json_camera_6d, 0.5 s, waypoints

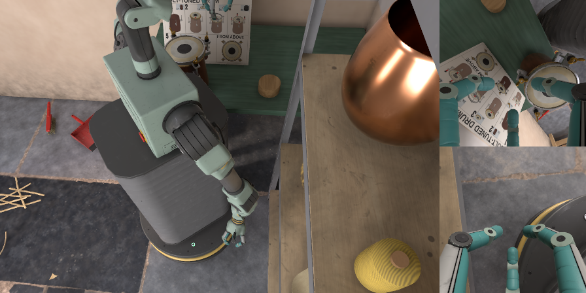R 66 463 1485, -11 81 57, -74 -45 50, 36, tips 0 -26 146, 22 13 147, -22 13 147. L -14 -522 1182, 5 53 85, -17 84 -52, 59, tips 0 38 139, 32 -19 140, -33 -18 139. Base. Camera 1839, -4 -53 -85
{"right": {"position": [0.066, 0.463, 1.485], "rotation": [-0.667, 0.363, -0.650, -0.736, -0.454, 0.502], "gripper": 0.036, "thumb": [0.000, -0.026, 0.146], "index": [0.022, 0.013, 0.147], "middle": [-0.022, 0.013, 0.147]}, "left": {"position": [-0.014, -0.522, 1.182], "rotation": [0.985, 0.115, -0.128, -0.165, 0.839, -0.518], "gripper": 0.059, "thumb": [0.000, 0.038, 0.139], "index": [0.032, -0.019, 0.140], "middle": [-0.033, -0.018, 0.139]}, "base": [0.000, 0.000, 0.000]}

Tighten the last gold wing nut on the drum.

{"done": true}
